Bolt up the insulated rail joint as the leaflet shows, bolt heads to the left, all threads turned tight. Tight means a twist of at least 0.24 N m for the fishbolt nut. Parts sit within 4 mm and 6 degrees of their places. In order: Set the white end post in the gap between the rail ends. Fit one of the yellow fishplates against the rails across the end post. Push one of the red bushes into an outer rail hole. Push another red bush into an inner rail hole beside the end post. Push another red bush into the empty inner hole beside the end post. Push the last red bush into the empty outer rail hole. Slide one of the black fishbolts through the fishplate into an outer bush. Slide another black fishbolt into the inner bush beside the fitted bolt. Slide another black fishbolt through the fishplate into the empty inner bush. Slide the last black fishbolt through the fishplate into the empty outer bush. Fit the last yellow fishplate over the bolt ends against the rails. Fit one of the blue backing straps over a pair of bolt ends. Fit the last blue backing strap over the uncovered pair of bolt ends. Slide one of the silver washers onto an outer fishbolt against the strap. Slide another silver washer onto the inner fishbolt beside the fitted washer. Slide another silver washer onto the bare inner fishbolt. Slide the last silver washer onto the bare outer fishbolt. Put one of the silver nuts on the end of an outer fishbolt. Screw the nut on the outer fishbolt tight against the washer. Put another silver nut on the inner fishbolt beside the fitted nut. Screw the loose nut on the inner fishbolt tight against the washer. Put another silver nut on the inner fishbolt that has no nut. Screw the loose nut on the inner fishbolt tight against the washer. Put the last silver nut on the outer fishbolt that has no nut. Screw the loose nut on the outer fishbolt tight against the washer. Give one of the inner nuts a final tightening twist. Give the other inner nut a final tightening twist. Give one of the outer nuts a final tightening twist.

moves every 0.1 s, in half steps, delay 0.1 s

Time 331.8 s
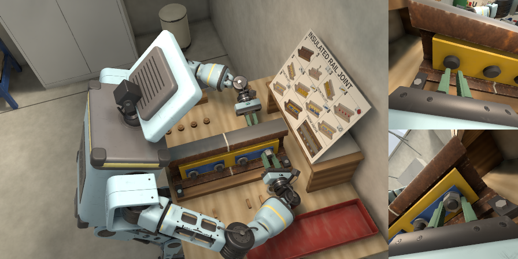C552 R542804444476500597587545521037e504771344 L530803476521543412403500477016e446770552

R500500497 L403490495
L411494490
L445514476e468494515
R500500497500500497500 L480530465
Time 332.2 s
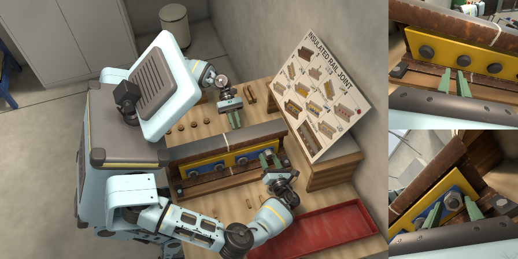C552 R542804443476500597586546521053e504770343 L510801476521542412403500477016e430768562

R507498475503500476500 L498524470
R513492448503502458500 L501512489
R512466423485504465500
R509444407464506486500
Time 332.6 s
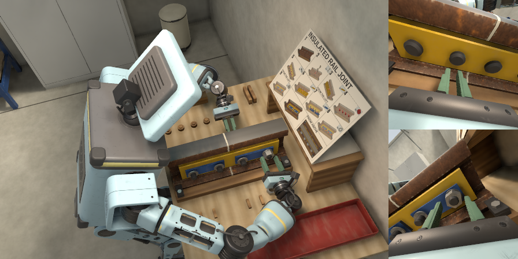C552 R543803438477503597593531521053e502769339 L507805471521542412403500477016e431769561

R507436401452508497500
R505444408449510499500e476382430
R505462427449510499500e479390457
R504482446446510499500
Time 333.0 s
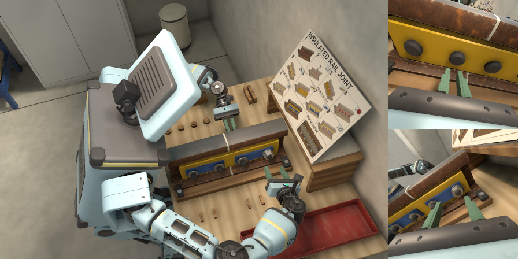C552 R545791418484535592596529505053e498747320 L507805471521542412403500477016e431769561

R502498466445510498500
R500512482445510501500
R498520494446510499500e512438538
R497528503445510498500e517454546
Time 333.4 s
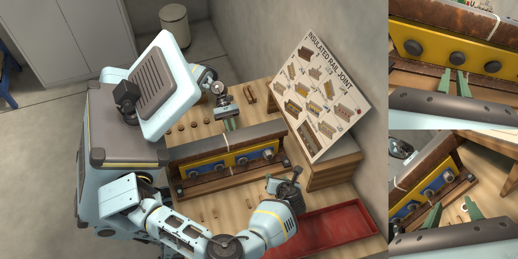C552 R545789409491568572595527486053e496728320 L507805471521542412403500477016e431769561

R495534507445512498500e523460560
R496534511446512499500e526464573
R495536512446512499500e530480580
R495538512446512499500e528490584
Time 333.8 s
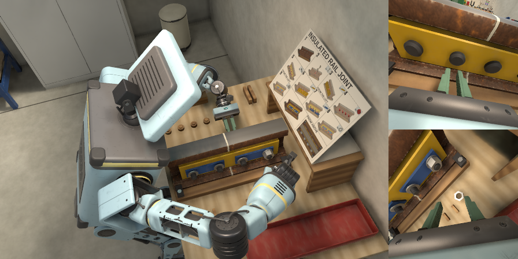C552 R544797410497594535593515468053e502718337 L507805471521542412403500477016e431769561

R496544511451510498500e528506584
R497552508456510498500e526524575
R497534505475506498500e515518545
Re506508516
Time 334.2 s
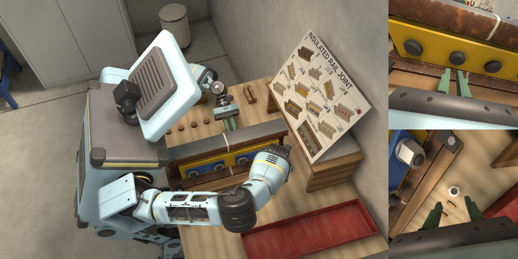C552 R544806413500600504591502459053e507720350 L507805471521542412403500477016e431769561

hold
hold
R501498502500500500500
hold
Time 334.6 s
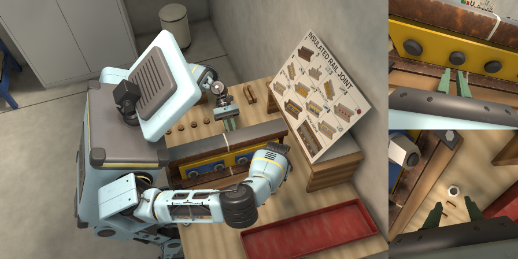C552 R543807413500600500591500458053e507721352 L507805471521542412403500477016e431769561

R500520500500498500500
R500552500500494500500
R500570500500492500500e513554502 Le500500500
R502568499500494500500e510554499
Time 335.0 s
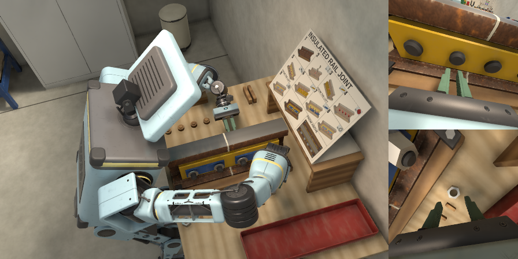C552 R543812413500600500591500460053e508724353 L507805471521542412403500477016e431769561

R502556499e507538505
R500546500e505528509
R498532501
R501514502
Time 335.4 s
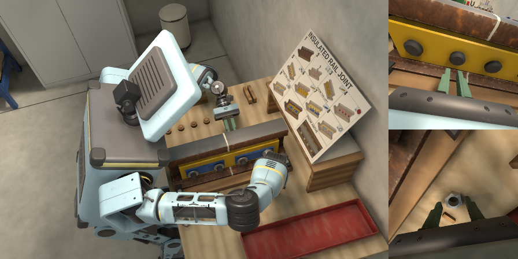C552 R543825413500600500593500462053e510733354 L507805471521542412403500477016e431769561

hold
hold
R500498500500500500468
hold
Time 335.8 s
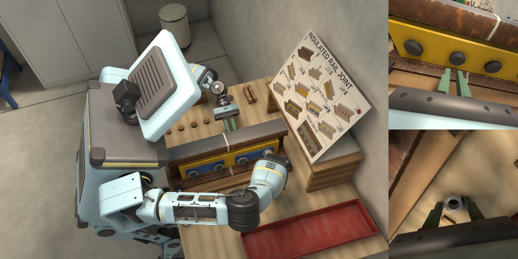C552 R544827413500600500593500462053e510735355 L507805471521542412403500477016e431769561

hold
hold
hold
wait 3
R493466504514496498500
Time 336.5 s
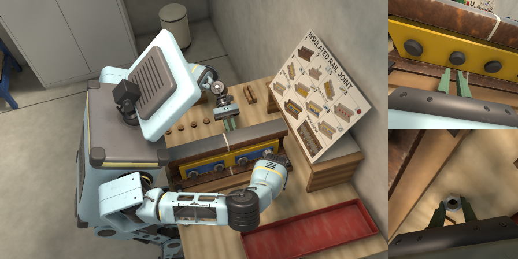C552 R544827413500600500593500462035e510734355 L507805471521542412403500477016e431769561

R485438510530490498500
R479444513541486499500
R473468515548486498500
R475480517553484496500
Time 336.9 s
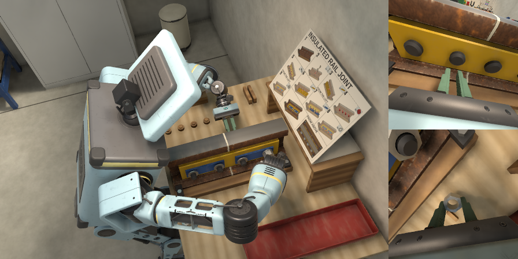C552 R541818415501598518595505469035e507732343 L507805471521542412403500477016e431769561

R475478517553484496500
R473478515553484496500
R471476515553484496500
R472476514553484496500
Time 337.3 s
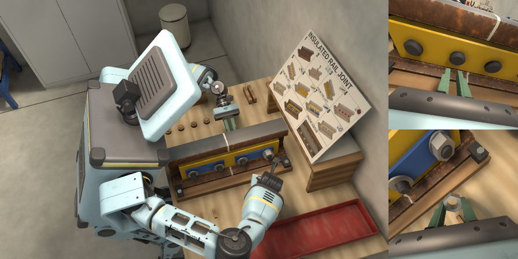C552 R535813418499584555598512484035e501741325 L507805471521542412403500477016e431769561

R472474514553484496500
R472474511553484496500
R471474509553484496500
R471474509553484496500
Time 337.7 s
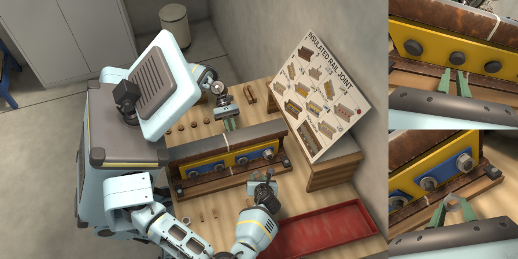C552 R529808421492557582599513501035e492755314 L507805471521542412403500477016e431769561

R471474509553484496500e469568492
R471472509554484495500e474566501
R471474509551486495500
R473498518540488497500
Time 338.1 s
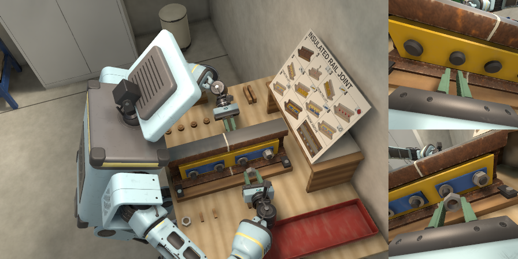C552 R522802423483521596598506516035e485770312 L507805471521542412403500477016e431769561

R480522528527492498500
R489522523514496498500
hold
hold
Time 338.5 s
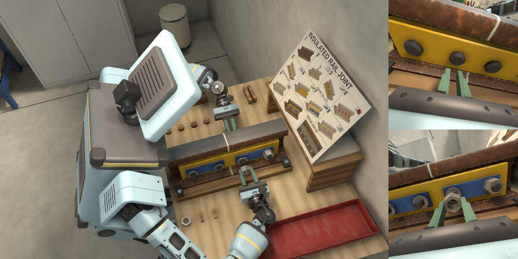C552 R518804428477500597597500523035e483782318 L507805471521542412403500477016e431769561

hold
hold
R500500500e510482499
Re519468497
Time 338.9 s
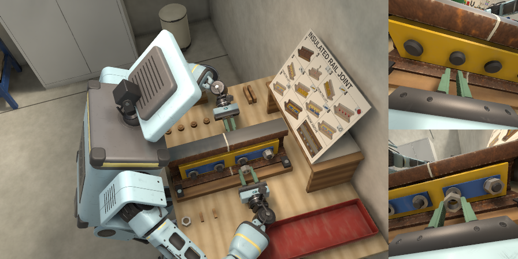C552 R518804428477500597597500523035e484782318 L507805471521542412403500477016e431769561

Re520466498
Re520468501
Re521466503
Re520466504
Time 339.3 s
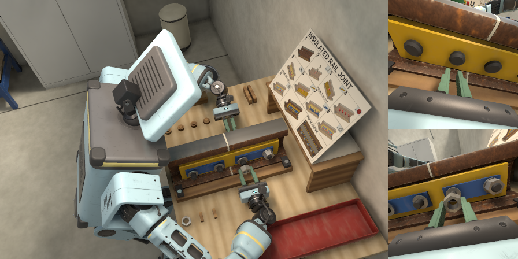C552 R518804428477500597597500523035e488775317 L507805471521542412403500477016e431769561

Re521466506
R498500501e521466508
Re519468510
Re519466510
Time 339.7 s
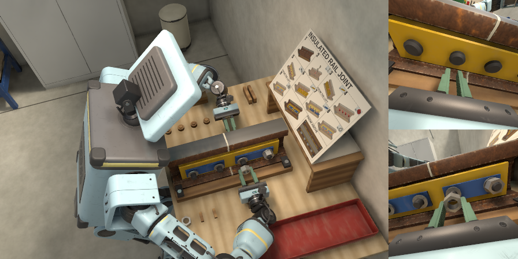C552 R518804428477500597597500523035e492768319 L507805471521542412403500477016e431769561

R500502500e519468513
Re520466514
R500500500498500501500e519464515
Re519466518
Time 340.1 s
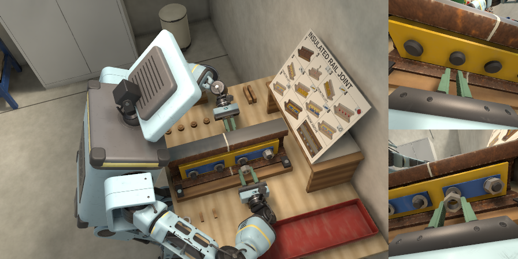C552 R518804428477500597597500523035e496760321 L507805471521542412403500477016e431769561

R500498500e516466515
Re511484512
hold
hold
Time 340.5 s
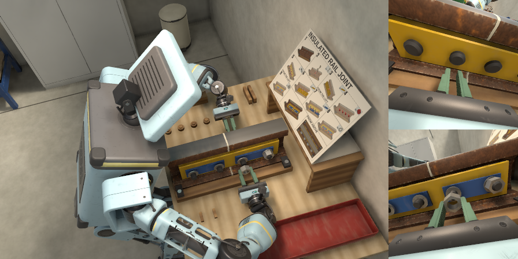C552 R518804428477500597597500523035e499754324 L507805471521542412403500477016e431769561

hold
hold
R499498508 L499498487
R497496518 L502496475
R497496521e501514504 L503496473
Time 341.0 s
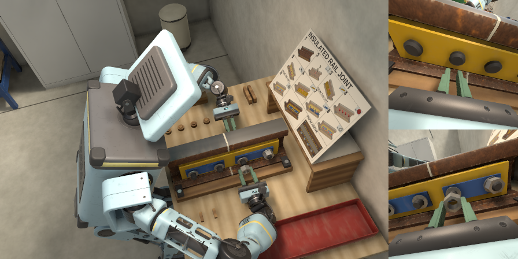C552 R518804428477500597597500523035e500754325 L507805470521542412403500477016e431769561

R497498518e500516503 L503498479
R496500511 L503500482
L502498485
L502500490
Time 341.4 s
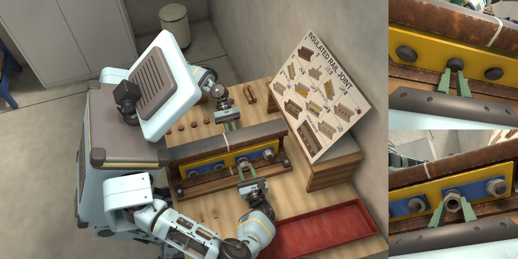C552 R517804432477500597597500523035e500757326 L508804465521542412403500477016e434770560

hold
hold
hold
hold
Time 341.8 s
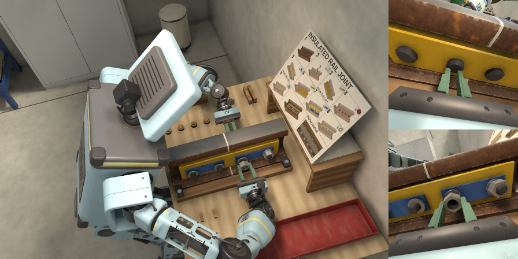C552 R517804433477501597597500523035e500757326 L508804465521542412403500477016e435769560

hold
R497500505
R495500512500500506500
R495500510492498539500
R495500504482500577500
R494498502478500594500
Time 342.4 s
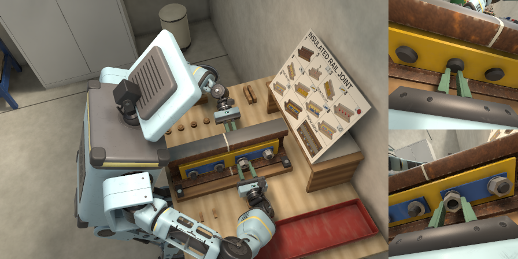C552 R517804434477500597596513523035e501756327 L508804466521542412403500477016e435769560

R495498504477500595500
R495496504478500596500e501494502
R495496504476502598500e497502497
R495494504476502598500e497504497
